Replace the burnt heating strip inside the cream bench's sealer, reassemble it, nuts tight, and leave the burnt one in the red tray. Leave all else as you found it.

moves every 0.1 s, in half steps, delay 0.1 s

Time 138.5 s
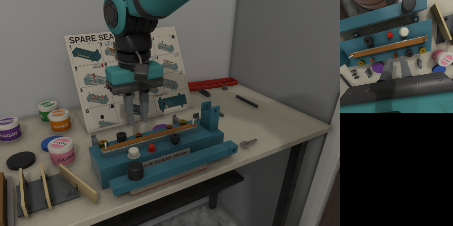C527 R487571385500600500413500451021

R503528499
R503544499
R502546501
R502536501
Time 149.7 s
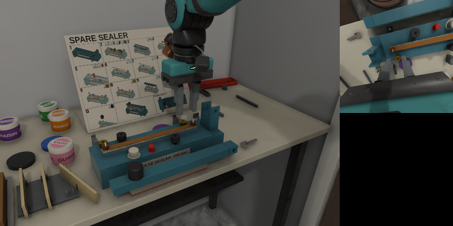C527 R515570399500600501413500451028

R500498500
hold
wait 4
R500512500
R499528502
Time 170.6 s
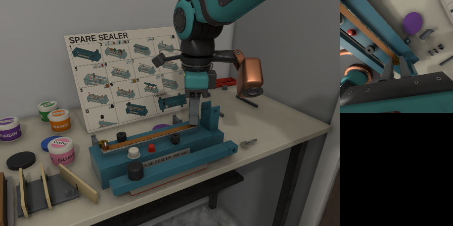C527 R519574394500600500513500599017

R501498498500612500500
R501498498500580500500
R501498498500544500500
hold
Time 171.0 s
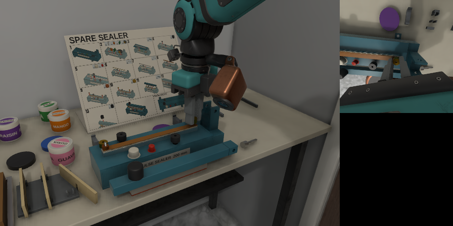C527 R519575394500600500569500572017

hold
hold
R501498498500484500510
R501498498500462500508
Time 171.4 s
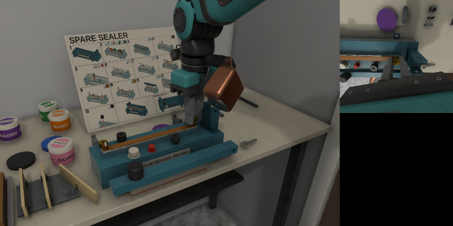C527 R519575394500600500572500569018

R500498500500422500500
R500498500500390500500
R500498500500368500500
R501498498500362500500
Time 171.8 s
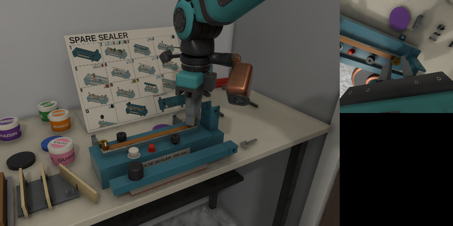C527 R519575394500600500534500594025

R501496498500360500500
R501496498502358501500
R501498498502358501500
R501498498502358501500
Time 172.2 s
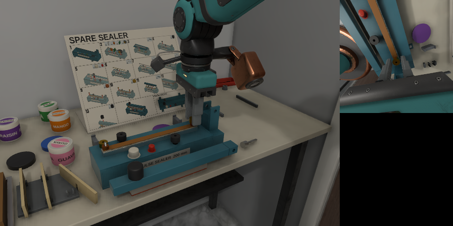C527 R519574394499600499453500588025

R501498498503360499500
R501498498503360499500
R501498498502360501500
R501498498500358500500
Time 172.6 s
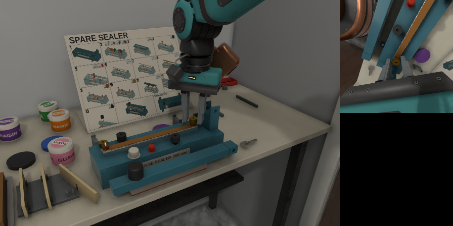C527 R519575394500600500403500525025

R501498498500358500500
R501498498500358500500
R501498498500360500500
R503498499500360500500
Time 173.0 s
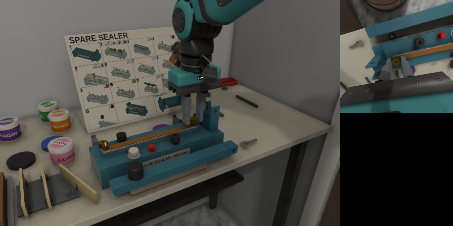C527 R519575394500600500417500444025

R503498499500360500500
R503496499499358502500
R501496498499358502500
R500498500499360502500
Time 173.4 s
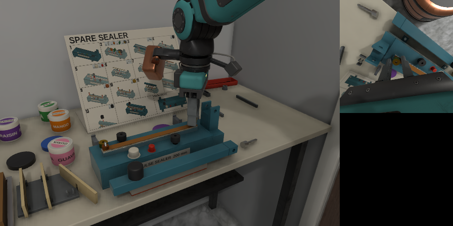C527 R519574394500600500486500401025

R501498498500360500500
R501498498500360500500
R501498498500358500500
R501498498500358500500
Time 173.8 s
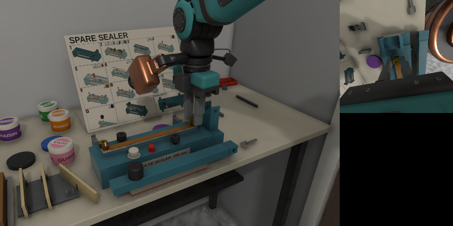C527 R519574394500600500564500423025

R500498500500360500500
R500498500500364500500
R500498500500388500500
R501498498498422499475
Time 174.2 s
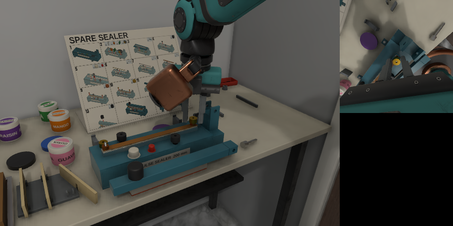C527 R519574394499600500600501494025

R501498498499476497500
R501498498500524500500
R501498498500574500500
R501498498500612500500
